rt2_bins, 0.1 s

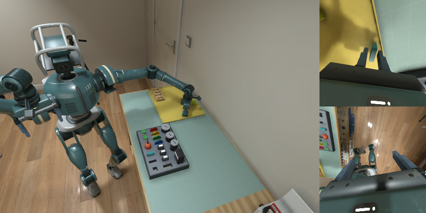R 355 -218 455, 0 0 -100, 0 -100 0, 110. L 412 622 49, 0 1 -100, 60 -80 -1, 28. Base. Camera 1002 -220 984, -54 52 -66, 68 73 2

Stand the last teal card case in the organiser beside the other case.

0 128 128 128 128 128 128 0 128 128 128 128 128 128 235 128 128 128
